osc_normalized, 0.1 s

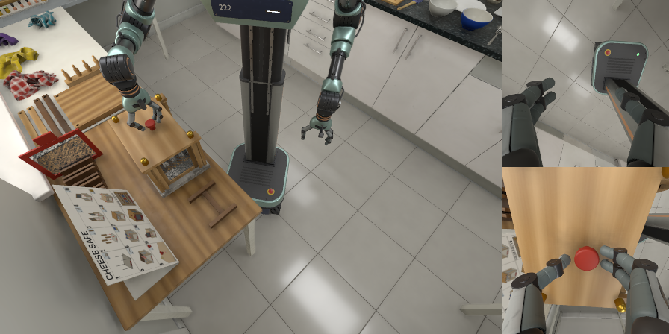R 333 -345 1054, 0 0 -100, -86 51 0, 43, tips 0 -30 145, 12 29 146, -12 31 147. L 115 289 829, 0 0 -100, 1 -100 0, 90, tips 0 54 145, 12 -53 147, -12 -53 147. Base. Camera 840 152 1734, -50 -12 -86, -20 98 -2

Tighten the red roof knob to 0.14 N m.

[-0.002, 0.000, 0.009, 0.000, 0.000, 0.000, 0.23, 0.000, -0.007, 0.001, 0.000, -0.012, 0.000, 0.000, 0.000, 0.000, 0.000, 0.000, 0.000, 0.000, 0.000, 0.000, -0.43, 0.000, 0.000, 0.000, 0.000, 0.000, 0.000, 0.000, 0.000, 0.000, 0.000, 0.000, 0.000]
